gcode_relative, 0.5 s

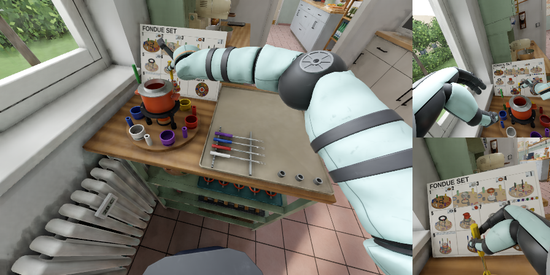R 771 64 183, 49 69 -54, 83 -56 3, 1, tips 13 29 105, 13 49 106, 6 38 55. L 396 226 486, 36 -42 -83, -92 -33 -23, 45, tips 12 -10 104, 20 -67 105, 6 -68 105. Base. Head -6 36. Camera 200 -8 423, 64 -9 -76, -11 -99 3

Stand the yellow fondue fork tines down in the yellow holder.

T1 G91 G1 X0.2 Y0.1 Z-2.2 A0.0 B0.0 C0.0 S0.0
T2 G91 G1 X0.0 Y-0.2 Z0.1 A0.0 B0.0 C0.0 S44.9
